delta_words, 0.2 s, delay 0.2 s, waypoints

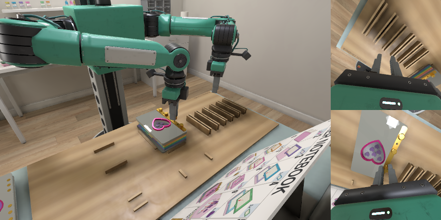R 29 362 519, 0 100 -1, 34 1 94, 13. L 208 329 666, 0 100 -1, -38 -1 -93, 24. Base. Camera 449, 0 55 84, 100 0 0

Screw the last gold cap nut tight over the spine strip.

R left 2 down 13 away 1 cw 1 close 13 L right 0 tipaway 0 B500500500
